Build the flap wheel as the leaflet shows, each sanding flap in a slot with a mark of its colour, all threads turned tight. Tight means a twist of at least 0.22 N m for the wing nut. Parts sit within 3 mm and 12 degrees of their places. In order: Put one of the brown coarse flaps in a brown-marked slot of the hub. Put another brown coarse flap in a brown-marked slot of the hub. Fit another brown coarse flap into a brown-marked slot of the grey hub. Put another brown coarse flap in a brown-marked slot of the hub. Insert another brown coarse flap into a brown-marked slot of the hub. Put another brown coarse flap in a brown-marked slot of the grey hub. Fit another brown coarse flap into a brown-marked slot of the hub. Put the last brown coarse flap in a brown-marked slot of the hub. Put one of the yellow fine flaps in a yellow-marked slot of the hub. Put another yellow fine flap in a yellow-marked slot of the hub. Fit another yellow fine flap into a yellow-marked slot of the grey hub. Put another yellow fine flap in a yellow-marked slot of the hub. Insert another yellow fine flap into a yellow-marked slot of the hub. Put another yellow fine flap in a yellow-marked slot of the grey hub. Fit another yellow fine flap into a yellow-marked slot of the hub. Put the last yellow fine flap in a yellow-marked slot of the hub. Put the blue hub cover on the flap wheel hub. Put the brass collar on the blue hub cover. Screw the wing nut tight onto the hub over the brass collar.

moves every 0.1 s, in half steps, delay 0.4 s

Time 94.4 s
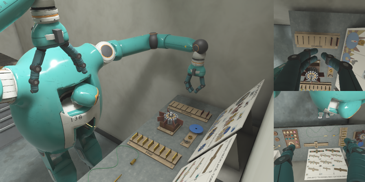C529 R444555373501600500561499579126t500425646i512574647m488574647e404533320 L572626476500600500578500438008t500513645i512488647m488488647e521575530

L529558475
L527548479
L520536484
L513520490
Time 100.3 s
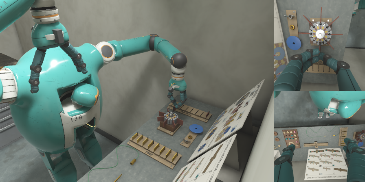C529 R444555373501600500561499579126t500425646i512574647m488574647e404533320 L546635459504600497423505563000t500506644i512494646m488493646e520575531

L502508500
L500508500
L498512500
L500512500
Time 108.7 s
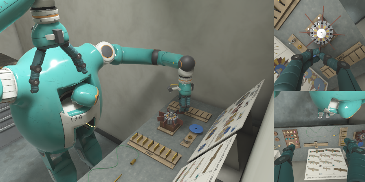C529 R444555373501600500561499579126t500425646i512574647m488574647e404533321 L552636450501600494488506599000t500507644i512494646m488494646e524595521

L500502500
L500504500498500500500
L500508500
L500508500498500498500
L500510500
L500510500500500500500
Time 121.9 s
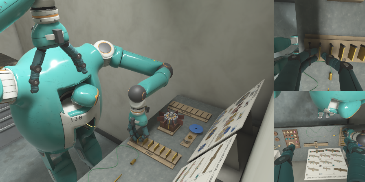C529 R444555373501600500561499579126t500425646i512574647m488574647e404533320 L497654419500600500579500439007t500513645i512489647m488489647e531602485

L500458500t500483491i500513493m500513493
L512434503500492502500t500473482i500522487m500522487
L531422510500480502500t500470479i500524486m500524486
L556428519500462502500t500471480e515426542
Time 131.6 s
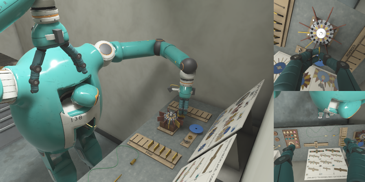C529 R444555373501600500561499579126t500425646i512574647m488574647e404533320 L551638444498600491529509595000t500506644i512493646m488493646e527579520

L500510500
L500512500
L500512500
L500510500
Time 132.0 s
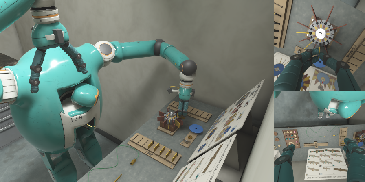C529 R444555373501600500561499579126t500425646i512574647m488574647e404533320 L551640445497600491529509595000t500506644i512493646m488493646e527580520

L500510500
L500508500
hold
hold
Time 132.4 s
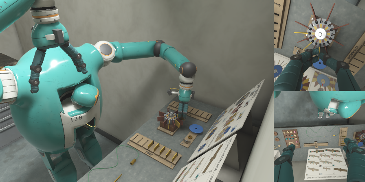C529 R444555373501600500561499579126t500425646i512574647m488574647e404533320 L551642444498600491529509595000t500506644i512493646m488493646e527581520

hold
Lt500485492i500513494m500514494
L500498500t500499500i500501500m500501500
L500496500t500501500i500499500m500499500
L500492500t500502500i500497500m500497500
L500482500t500502499i500497499m500497499
L498472498500504500500
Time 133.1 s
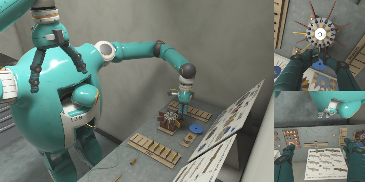C529 R444555373501600500561499579126t500425646i512574647m488574647e404533320 L551643444497600491529509595000t500507644i512493646m488493646e527582520

L485460488500518498500i500499500
L471454474500538496500t500502500e508482483
L451468458502564496500t500503501i500499501m500499501e514494469
L436490448503582494500
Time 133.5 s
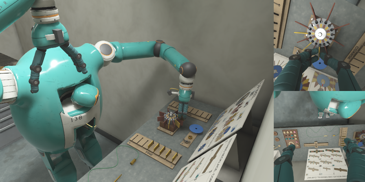C529 R444555373501600500561499579126t500425646i512574647m488574647e404533320 L551640444498600491529509595003t500509645i512490646m488490646e527580520

L430502443503592494500
L433500442503592494500
L431498441502592496500
L430500443502592496500t500501500
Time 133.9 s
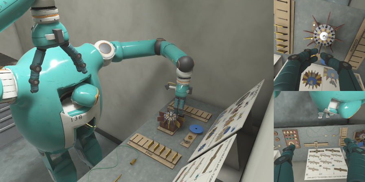C529 R444555373501600500561499579126t500425646i512574647m488574647e404533320 L543633438498600493561507579006t500512645i512488646m488488646e530579514

L429500441504592497500
L430506443504590498500
L438526448504584498500
L443548455502576498500
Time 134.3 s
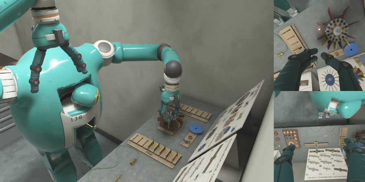C529 R444555373501600500561499579126t500425646i512574647m488574647e404533321 L528633426499600496597502523008t500513645i512488647m488488647e533584500

L456560464502558500500
L471562476502540500500
L487558488500520500500
L496550498
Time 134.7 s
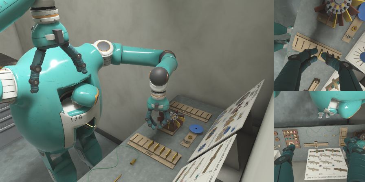C529 R444555373501600500561499579126t500425646i512574647m488574647e404533320 L513639413500600500589500454008t500513645i512488647m488488647e534589484

L500536502
L500522500
hold
hold
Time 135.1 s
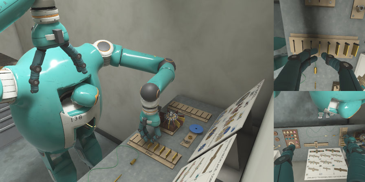C529 R444555373501600500561499579126t500425646i512574647m488574647e404533320 L509650409500600500578500438008t500513645i512488647m488488647e533596480

L500500500
hold
hold
Lt500496500i500505500m500505500
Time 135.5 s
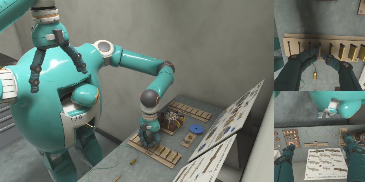C529 R444555373501600500561499579126t500425646i512574647m488574647e404533320 L509654409500600500579500438008t500513645i512488647m488488647e532598480

hold
Lt500496501i500506500m500506500
Lt500496501i500505500m500505500
L500484500t500495498i500504498m500505498
L500456500t500482490i500513493m500514493
L507432511502504500500t500472481i500522487m500522487
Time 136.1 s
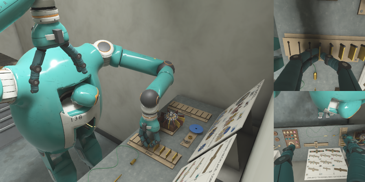C529 R444555373501600500561499579126t500425646i512574647m488574647e404533320 L509654410500600500579500438000t500510646i512493647m488492647e532598480

L518422532502512502500t500470478i500525485m500524485
L531428558503522504500t500470479i500525485m500525485
L544448584507532505500
L553472599509536507500
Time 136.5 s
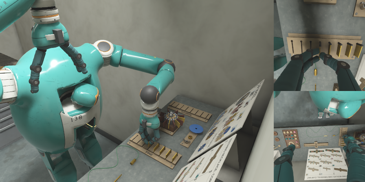C529 R444555373501600500561499579126t500425646i512574647m488574647e404533320 L510644411500600501577500436000t500507645i512494646m488494646e533593480

L556488605507538507500
L546502588505534507500
L533510562505524505500
L518514534504514502500
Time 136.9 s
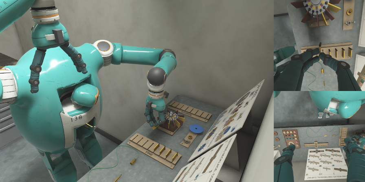C529 R444555373501600501561499579126t500425646i512574647m488574647e404533320 L518634427498600505563505422000t500507644i512494646m488494646e534583497

L508514513
L502510500
hold
L498502500
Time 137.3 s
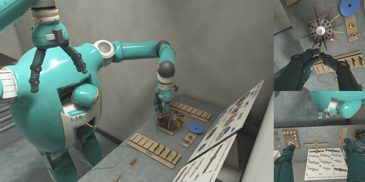C529 R444555373501600501561499579126t500425646i512574647m488574647e404533320 L525636441496600508547509412000t500507644i512494646m488494646e531579511

hold
L500500500
hold
hold
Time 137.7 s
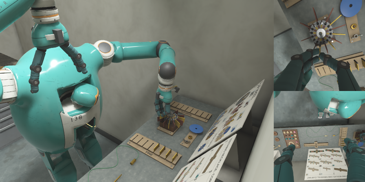C529 R444555373501600500561499579126t500425646i512574647m488574647e404533320 L525637442496600508547509412000t500507644i512494646m488494646e531580511

hold
L500502500
L500506500
L500508500
L500508500
L500510500
L500510500
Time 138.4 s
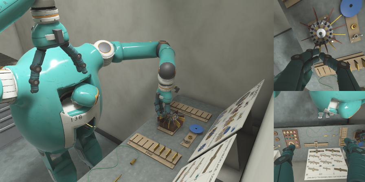C529 R444555373501600500561499579126t500425646i512574647m488574647e404533320 L525638442496600508547509412000t500507644i512494646m488494646e531580511

L500510500
L500512500
L500512500
L500510500
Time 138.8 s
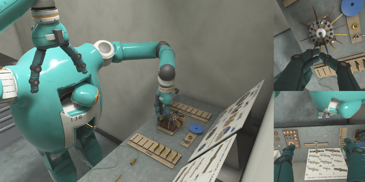C529 R444555373501600500561499579126t500425646i512574647m488574647e404533320 L525640441496600508547509412000t500507644i512494646m488494646e530581511

L500510500
L500512500
L500510500
hold
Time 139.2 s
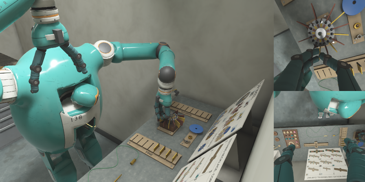C529 R444555373501600500561499579126t500425646i512574647m488574647e404533320 L525642441496600508547509412000t500507644i512494646m488494646e530582511

hold
hold
L500498500t500484492i500514494m500513494
L500496500t500499500i500501500m500501500
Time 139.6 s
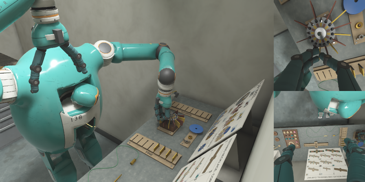C529 R444555373501600500561499579126t500425646i512574647m488574647e404533320 L525644441496600508547509412000t500507644i512494646m488494646e530583511

L500494500t500501500i500499500m500499500
L500492500t500502499i500498499m500498499
L500484500t500502499i500497499m500497499
L500476498500498500500
L494476481500494500500t500501500e508488483
L487482458498488498500i500498500m500497500
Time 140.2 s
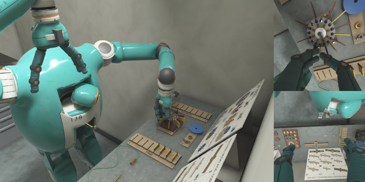C529 R444555373501600500561499579126t500425646i512574647m488574647e404533320 L525643441496600508547509412000t500510645i512492647m488493647e530582511

L480492433497478496500t500501501m500498501
L476496417495472493500t500502501i500498501
L473500408495470495500
L473502408495470495500
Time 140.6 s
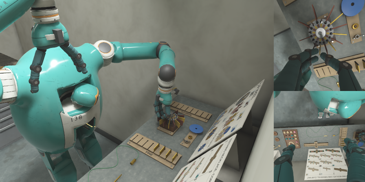C529 R444555373501600500561499579126t500425646i512574647m488574647e404533320 L524638437496600508551509414004t500511644i512490646m488490646e532581507

L474510416495472495500
L477520425495476495500
L483540444494482497500
L488554462496488498500
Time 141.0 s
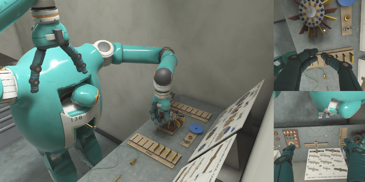C529 R444555373501600500561499579126t500425646i512574647m488574647e404533320 L519638419498600504568504427008t500513645i512488647m488488647e535586489

L494558483
L499550494498498500500
L500536500
L500522502
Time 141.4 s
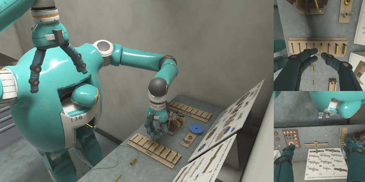C529 R444555373501600500561499579126t500425646i512574647m488574647e404533320 L515644406500600501578501437008t500513645i512488647m488488647e534593477

L500510502
hold
L500500500
hold
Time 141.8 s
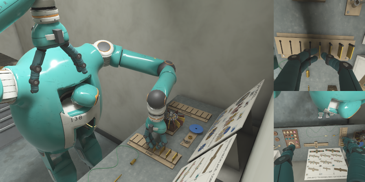C529 R444555373501600500561499579126t500425646i512574647m488574647e404533320 L515653405500600500579500438008t500513645i512488647m488488647e532597477

hold
Lt500495500i500506500m500506500
hold
Lt500495500i500506500m500506500
Lt500499500i500502499m500502499
Lt500488494i500510495m500510495
Lt500476486i500519490m500519490
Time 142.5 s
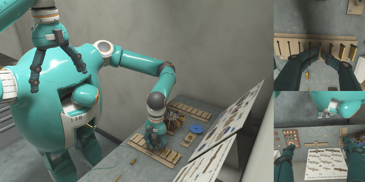C529 R444555373501600500561499579126t500425646i512574647m488574647e404533320 L515654405500600500579500438003t500511645i512490647m488491647e532597477

Lt500469478i500525485m500525485
Lt500470479i500524486
L500484500i500525486m500525485
L500456498t500471480
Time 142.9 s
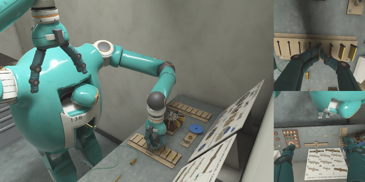C529 R444555373501600500561499579126t500425646i512574647m488574647e404533320 L515654405500600500579500438000t500508645i512493646m488494646e532597477

L503432508500506500500
L507422529502520500500
L512428554504540500500
L517448577506556501500
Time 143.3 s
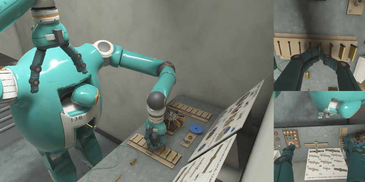C529 R444555373501600500561499579126t500425646i512574647m488574647e404533320 L515651405500600500579500438000t500507644i512494646m488494646e533595477

L519472589506564501500
L519488593508568503500
L519496593508570503500
L519500595507570505500
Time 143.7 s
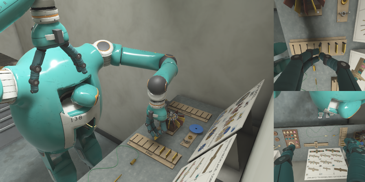C529 R444555373501600501561499579126t500425646i512574647m488574647e404533320 L517635416501600502560501420000t500507644i512494646m488494646e535586486

L519500589507566505500
L516500581507562505500
L514504566506552503500
L510510548504536502500
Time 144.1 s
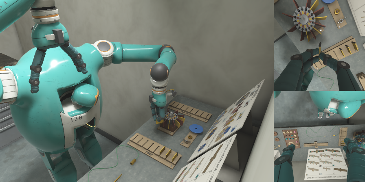C529 R444555373501600501561499579126t500425646i512574647m488574647e404533320 L521634436502600506513505401000t500507644i512494646m488494646e532579506

L507514529504522502500
L503514512
L500510502
hold
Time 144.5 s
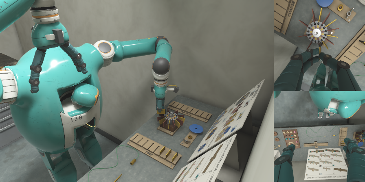C529 R444555373501600501561499579126t500425646i512574647m488574647e404533320 L524634449503600509478509403000t500507644i512494646m488494646e527573520

hold
hold
hold
hold
